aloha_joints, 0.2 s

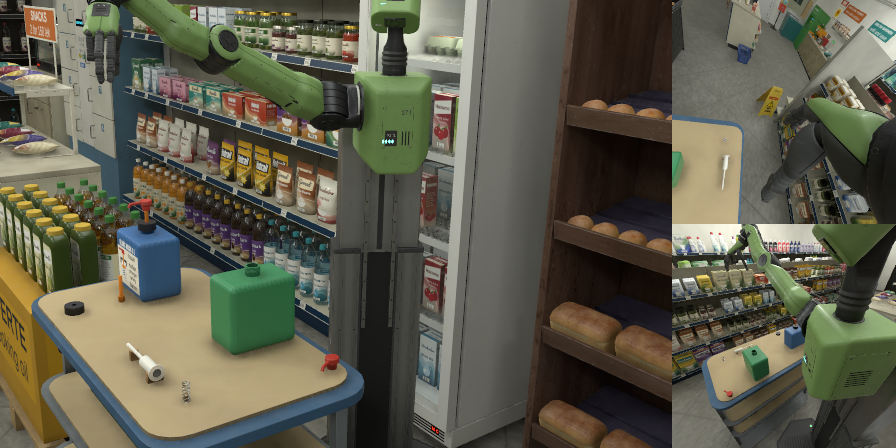R joints 127 53 21 -111 -53, 409 -643 633, 0 0 -100, 100 0 0, 96, tips 15 -12 123, 24 105 124, 6 106 125, -10 40 67. Torso joints 846. Base. Camera 1997 -370 801, -95 11 -29, 11 99 2
[2.217, 0.919, 0.374, -1.945, -0.919, 1.00, 0.015, -0.012, 0.123, 0.024, 0.105, 0.124, 0.006, 0.106, 0.125, -0.010, 0.040, 0.067, 0.846, 0.000, 0.000, 0.000]

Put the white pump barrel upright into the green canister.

[2.124, 0.909, 0.395, -1.900, -0.858, 0.92, 0.015, -0.002, 0.124, 0.024, 0.091, 0.125, 0.006, 0.095, 0.125, -0.010, 0.040, 0.067, 0.846, 0.000, 0.000, 0.000]
